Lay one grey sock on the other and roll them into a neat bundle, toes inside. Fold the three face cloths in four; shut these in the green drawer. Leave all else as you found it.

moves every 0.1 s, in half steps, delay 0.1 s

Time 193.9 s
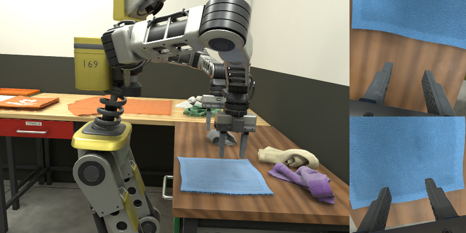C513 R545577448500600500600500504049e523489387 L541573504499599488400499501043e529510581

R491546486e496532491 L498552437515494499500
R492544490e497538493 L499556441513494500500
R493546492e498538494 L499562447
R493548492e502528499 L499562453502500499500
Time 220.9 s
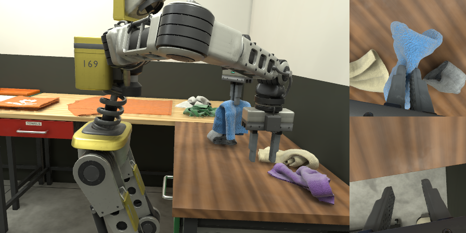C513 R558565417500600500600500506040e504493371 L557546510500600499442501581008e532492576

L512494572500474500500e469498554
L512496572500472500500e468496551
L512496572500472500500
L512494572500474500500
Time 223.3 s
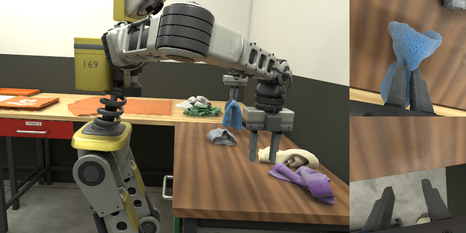C513 R558565417500600500600500506040e504494371 L573559592500600500400500498007e503498610

hold
hold
hold
hold
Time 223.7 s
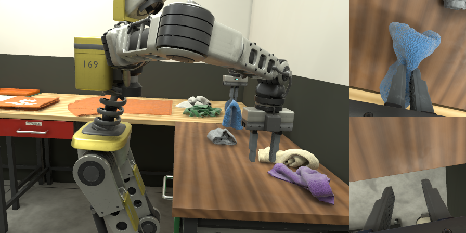C513 R558565417500600500600500506040e504494371 L573559592500600500400500498007e503498610

hold
hold
hold
hold
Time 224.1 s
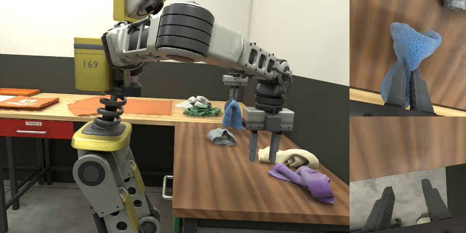C513 R558565417500600500600500506040e504494371 L573559592500600500400500498007e503498610

hold
hold
hold
hold
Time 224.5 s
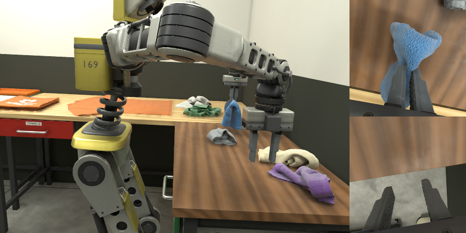C513 R558565417500600500600500506040e504494371 L573559592500600500400500498007e503498610

hold
hold
hold
hold
hold
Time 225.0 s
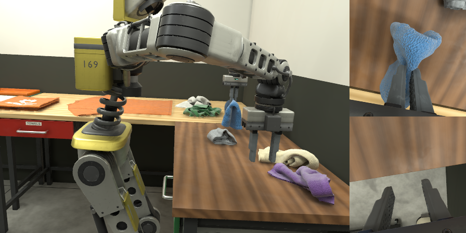C513 R558565417500600500600500506040e504494371 L573559592500600500400500498007e503498610

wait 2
E505500
E526500
E557500
E582500
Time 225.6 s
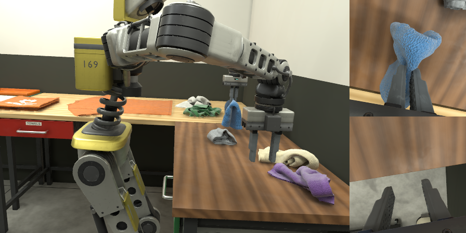C513 R558565417500600500600500506040e504494371 L573559592500600500400500498007e503498610

E590500
E574500
hold
hold
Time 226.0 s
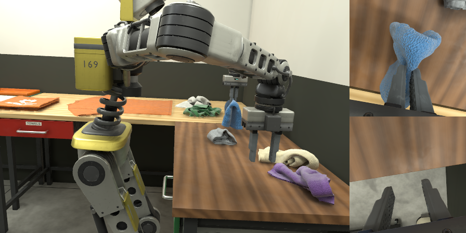C513 R558565417500600500600500506040e504494371 L573559592500600500400500498007e503498610

hold
hold
hold
hold
hold
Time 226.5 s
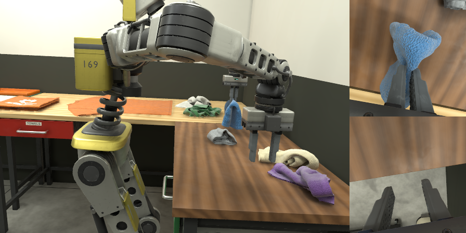C513 R558565417500600500600500506040e504494371 L573559592500600500400500498007e503498610

L500512500501498484500
L498524500501498470500
L492526501501500466500
L490524501501500466500
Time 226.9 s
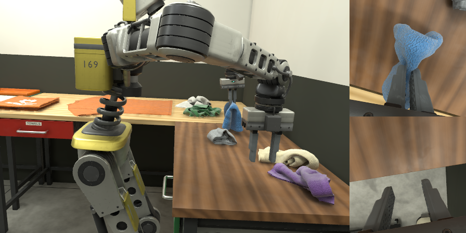C513 R558565417500600500600500506040e504494371 L572563593514599501401514497007e498500613

L484524499501500470500
L478520498500500474500
L472516499500500480500
L468512499499500486500
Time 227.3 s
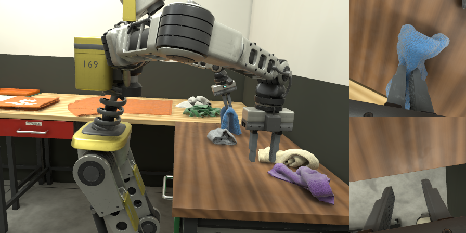C513 R558565417500600500600500506040e504494371 L568568592535594501406535497007e485502618

L466510499499502488500
L464508499499502490500
L462510499501500492500
L464510499501500492500
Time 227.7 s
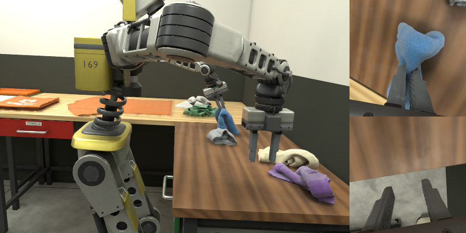C513 R558565417500600500600500506040e504494371 L560570592542591501409542498007e474502620

L464512499501500494500
L464512501501500494500
L466514499501500494500
L466518499499500494500
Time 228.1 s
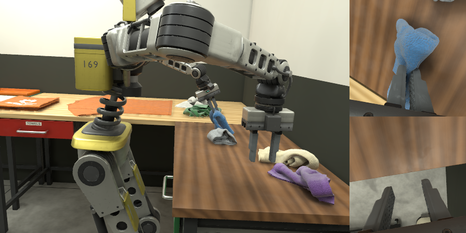C513 R558565417500600500600500506040e504494371 L552572592546589501411546498007e466502621

L468520499499500494500
L468522499501500494500
L468522499501500494500
L468522499501500494500
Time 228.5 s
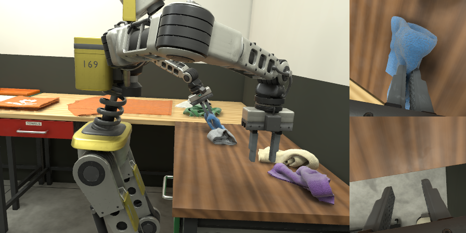C513 R558565417500600500600500506040e504494371 L545577592550586501414550498007e459501620

L470522499501500494500
L470524499501500494500
L470526499501500494500
L470526499501500494500
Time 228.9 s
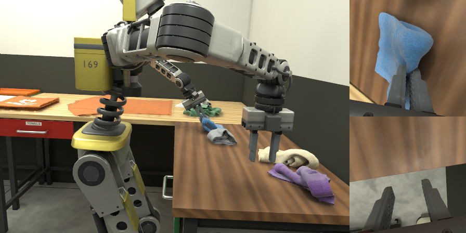C513 R558565417500600500600500506040e504494371 L538582591554584502416554498007e454500620

L472524499499500494500
L470522499499500494500
L468522501501500494500
L470520501501500492500
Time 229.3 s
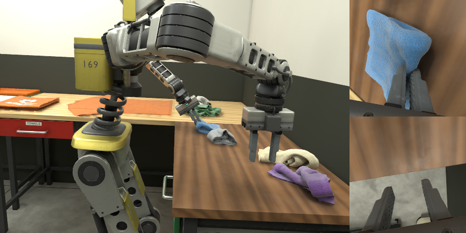C513 R558565417500600500600500506040e504494371 L532588591557582501418557498007e450499619

L470518499501500492500
L470516499501500492500
L480510498e490498497
hold
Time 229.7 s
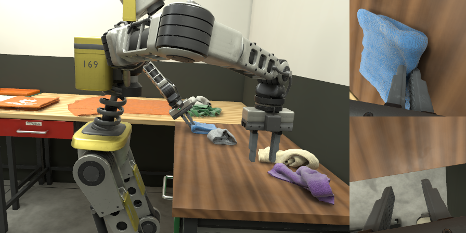C513 R558565417500600500600500506040e504494371 L525591591562579502421562498007e446500618

hold
hold
L496500502501500510510
L494502501500500524521
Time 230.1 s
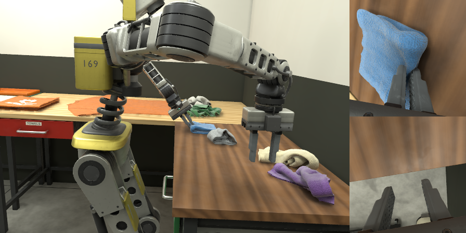C513 R557565417500600500600500506040e504493371 L525592591561580502421561498007e446499618

L490502501499500532500
L488498501499500534508
L484486499499500534500
L484474497499500532500
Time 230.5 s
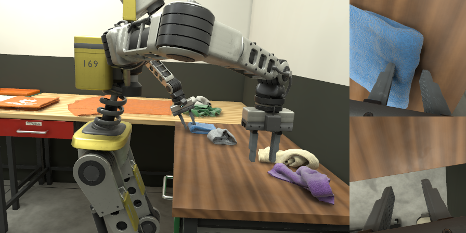C513 R558565417500600500600500506040e504493371 L522591592540592501408540498036e451496619

L498460496498500526500
L518452498498500520503
L530450497500500518500
L533450495500500518500
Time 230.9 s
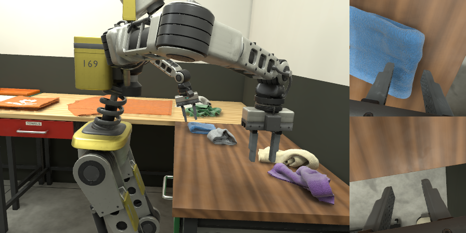C513 R557565417500600500600500506040e504493371 L524582591523597501403523498039e453496620

L535452493499500516500
L537454493499500514500
L541458494499500514500
L543460492501500514500
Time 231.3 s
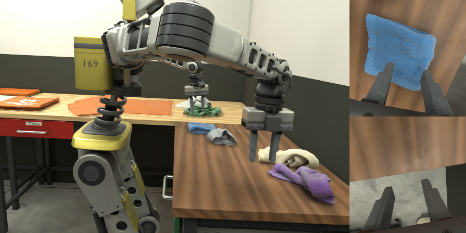C513 R558565417500600500600500506040e504493371 L532571589511599500401511498039e461499621

L545460490501498514500
L541464490501498514500
L525478494499500508500
L508492499
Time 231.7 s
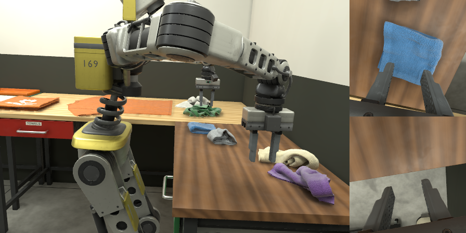C513 R558565417500600500600500506040e504493371 L541563587500600500400500497039e475503620

hold
hold
L511502471501510490500
L521504442502520480500
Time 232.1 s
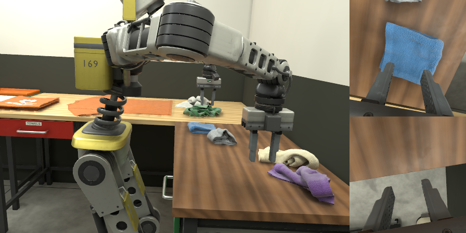C513 R558565417500600500600500506040e504493371 L541563587501600500400501498039e476503620

L524502432502524476500
L524500432502524478497
L524500432502524478500
L524500432502526476496e529506493
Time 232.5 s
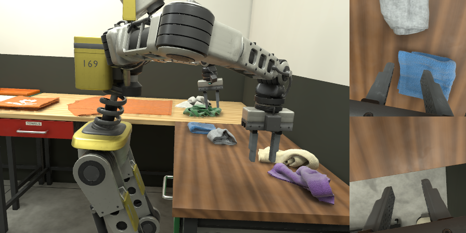C513 R557565417500600500600500506040e504493371 L546563572518598500403518517036e481505619

L522500432500524476500e531506489
L522500430500524478500e535506489
L522502430502524478500e539512485
L524500432502524476497
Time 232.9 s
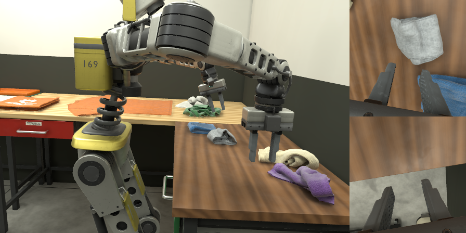C513 R557565417500600500600500506040e504494371 L552563557535594496412534534035e488506616

L524502430500524476500
L524504430502524478500
L524508430502524478500
L526512430502524476500
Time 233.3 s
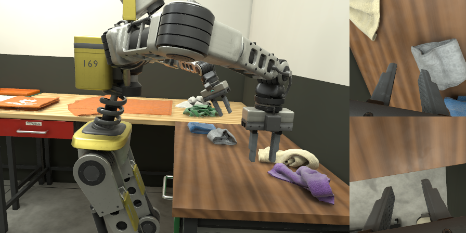C513 R558565417500600500600500506040e504493371 L557564541549586490427547550032e497511612

L526516430502524476500
L528520430500524478496
L528522430500526478500
L528524432502526476500
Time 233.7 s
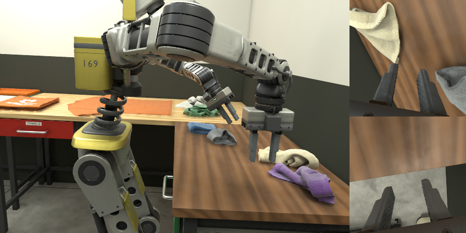C513 R558565417500600500600500506040e504493371 L563568525561577480447558562028e506518605

L530526432502524476500
L532526435502522478500e529528462
L535530441502520480500
L539532445500518482497
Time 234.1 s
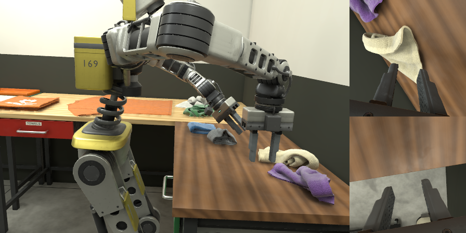C513 R558565417500600500600500506040e504493371 L570574511569566470470564571028e513525597

L540538453
L541538464500504498500
L526524478
hold
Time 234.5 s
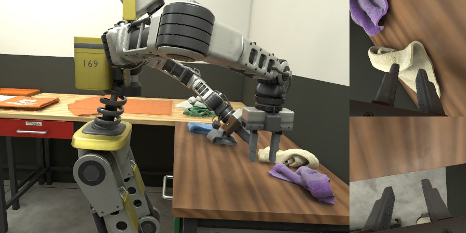C513 R558565417500600500600500506040e504493371 L579582501570562465479565573025e518531588

L500500500
hold
L502502500
L512512497
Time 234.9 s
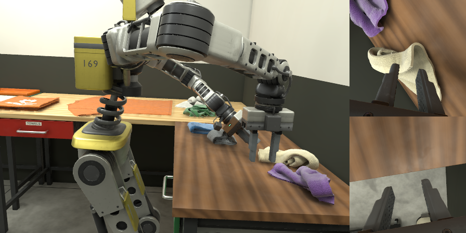C513 R558565417500600500600500506040e504493371 L579582501570562465479565573025e518531587

L523522492
L527526488
L527526486500500500497
L525522486
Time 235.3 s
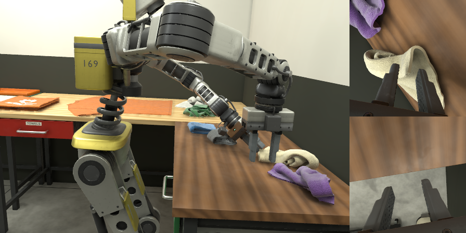C513 R558565417500600500600500506040e504493371 L584587499570562465479565573025e520533583

L521518488
L513510493
hold
hold
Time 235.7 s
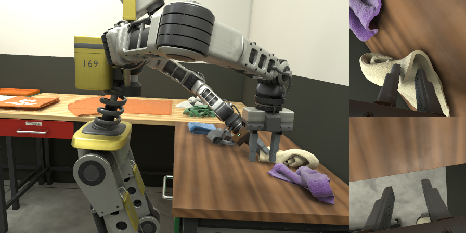C513 R558565417500600500600500506040e504493371 L588590497570562465479565573022e521535579

L500500500500500500490
hold
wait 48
L500500500500500500494
L500500500500500500494
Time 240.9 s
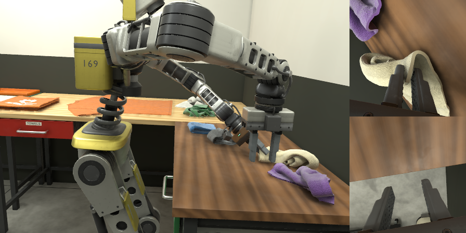C513 R558565417500600500600500506040e504493371 L588590497570562465479565573012e521535579

hold
hold
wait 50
R502498502508500501500 L500476502493494511500
R502496504516500499500 L498452504488488523500
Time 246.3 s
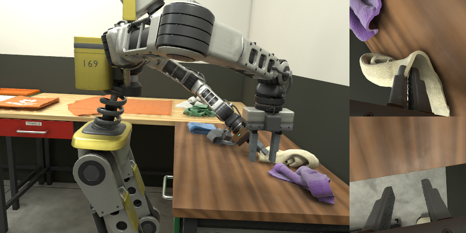C513 R558565417500600501600500506040e504493371 L588590497569563465477565572004e521535579

R501494506518502500500 L498444502486486527500
R501494506520502502500 L496446502486486527500
R503494506520500502500 L496446504485486529500
R503494506518500500500 L494446501485486529500
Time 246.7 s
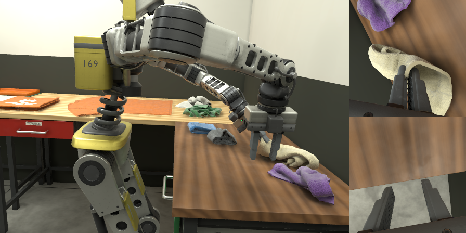C513 R558564418499599515600500505040e501495369 L587577497560572464457566561004e524527581

R503494506518500500500 L492450501486486527500
R501494506520500502500 L490450501486486527500
R501494506520500502500 L488450501485486529500
R503492506518502500500 L486450499485486529500
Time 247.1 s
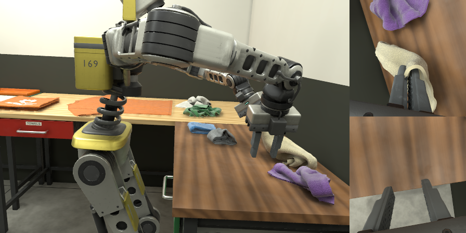C513 R559563420499596529600500505040e499496368 L585566498548579462437561548004e526520583

R503492506518502500500 L486452499486486527500e506472503
R501492506520500502500 L486452499486486527500
R501494506520500502500 L486450499486486527500
R503494506518500500500 L484450499485486529500
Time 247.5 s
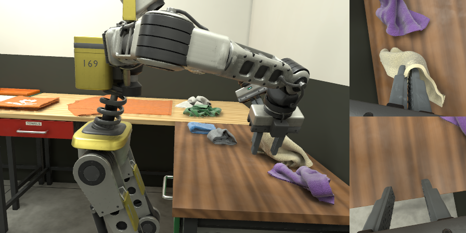C513 R559561421498590543600500504040e496498367 L582555497535583457421551534004e527514584

R503492506518502500500 L484448499485488529500
R501490506520502502500 L484450499486488527500
R502492504520500502500 L484450497486486525500
R504492504518500500500 L482448496488486525500
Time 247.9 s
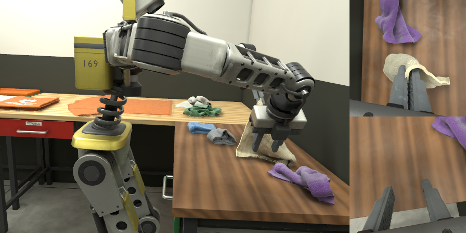C513 R560559422498583556600500503040e495499366 L578543497522584450409536521004e527511584

R503492506518500500500 L480448494488490521500
R501492506518500502500 L478446494490492517500
R502492504520502502500 L476446494493492515500
R502492504520502502500 L475446492493492515500
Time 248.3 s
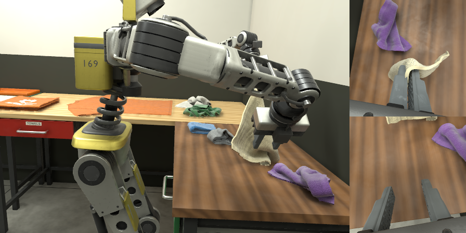C513 R560557424498574567600500503040e494500366 L574532496514583445403523511004e528507584

R504490504518500500500 L475446492491492515500e502476500
R503492506516500499500e502500500 L475448492490492517500e502476500
R502496504510500501500e502496500 L475446492491492515500e502478498
R500498500504500500500 L475444492493494515500
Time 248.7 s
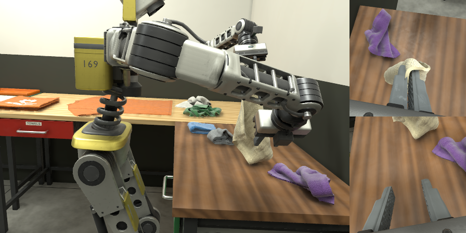C513 R561556425498565576600500502040e494502366 L568520494507580440401511503004e528503584

L475446492493494515500
L477448492491492515500
L484470495
hold
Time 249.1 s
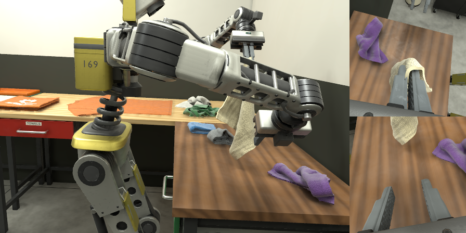C513 R561555425498564577600500502040e494501366 L563508493502577436400501497004e529499583

L500500500
hold
hold
hold
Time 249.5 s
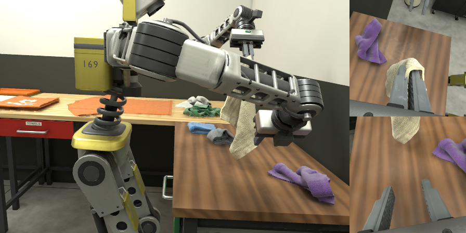C513 R561556425498564577600500502040e494501366 L563508492502577436400501498004e529498583

hold
hold
hold
hold
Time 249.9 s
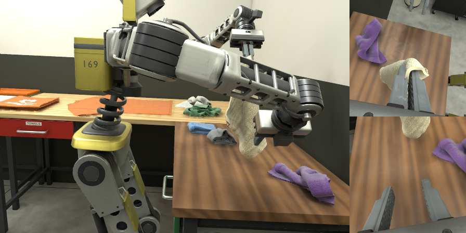C513 R561556425498564577600500502040e494501366 L563508492502577436400501498004e529498583

hold
hold
hold
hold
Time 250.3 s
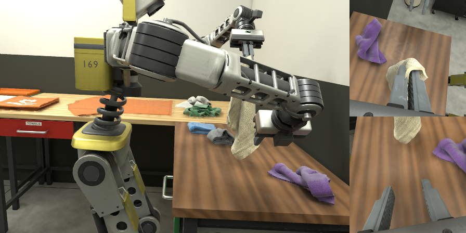C513 R561556425498564577600500502040e494501366 L563508493502577436400501498004e529498583

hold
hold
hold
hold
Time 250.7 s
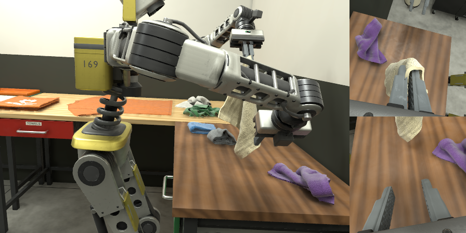C513 R561556425498564577600500502040e494501366 L563508493502577436400501498004e529498583

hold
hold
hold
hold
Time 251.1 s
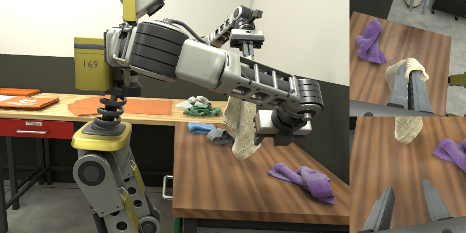C513 R561556425498564577600500502040e494501366 L563508493502577436400501498004e529498583

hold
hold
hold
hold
